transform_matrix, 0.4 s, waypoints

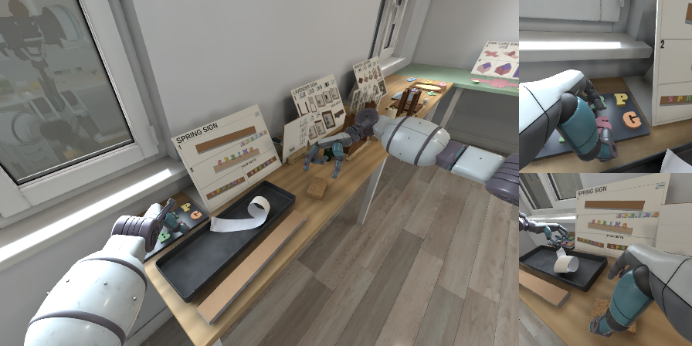R 703 -373 104, -30 60 -74, 90 45 0, 59, tips 21 4 153, 21 112 155, 9 55 92. L 856 146 29, 11 -56 -82, -98 -21 2, 24, tips 24 -27 133, 25 -89 135, 9 -54 93. Base. Camera 252 227 633, 66 -46 -60, -59 -81 -3
right matrix: -0.332 0.895 -0.297 0.703 0.662 0.446 0.602 -0.373 0.672 0.003 -0.741 0.104; gripper: 0.059; thumb: 0.021 0.004 0.153; index: 0.021 0.112 0.155; middle: 0.009 0.055 0.092
left matrix: 0.179 -0.978 0.107 0.856 -0.799 -0.208 -0.564 0.146 0.574 0.015 -0.819 0.029; gripper: 0.024; thumb: 0.024 -0.027 0.133; index: 0.025 -0.089 0.135; middle: 0.009 -0.054 0.093
base: 0.000 0.000 0.000

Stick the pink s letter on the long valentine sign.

right gripper: 0.060; thumb: 0.022 0.003 0.153; middle: 0.009 0.055 0.093
left matrix: 0.189 -0.975 0.115 0.858 -0.797 -0.221 -0.563 0.148 0.574 0.015 -0.819 0.016; middle: 0.008 -0.054 0.093
